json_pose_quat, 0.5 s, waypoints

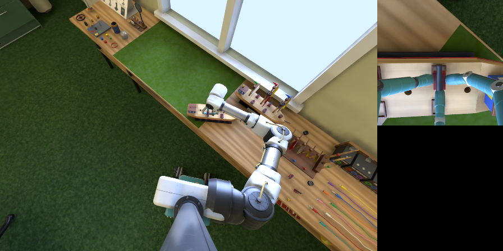R 568 -16 111, 5 10 -99, 39 92 11, 16, tips 0 -16 199, 13 7 199, -11 6 199. Base. Camera 33 5 1194, 35 8 -93, 21 -98 0
{"arm": {"position": [0.568, -0.016, 0.111], "rotation": [0.013, 0.198, 0.979, 0.056], "gripper": 0.016, "thumb": [0.000, -0.016, 0.199], "index": [0.013, 0.007, 0.199], "middle": [-0.011, 0.006, 0.199]}, "base": [0.000, 0.000, 0.000]}

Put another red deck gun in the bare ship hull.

{"arm": {"position": [0.568, -0.015, 0.101], "rotation": [0.013, 0.210, 0.976, 0.048], "gripper": 0.001, "thumb": [0.000, -0.011, 0.197], "index": [0.007, 0.000, 0.196], "middle": [-0.009, 0.004, 0.198]}}
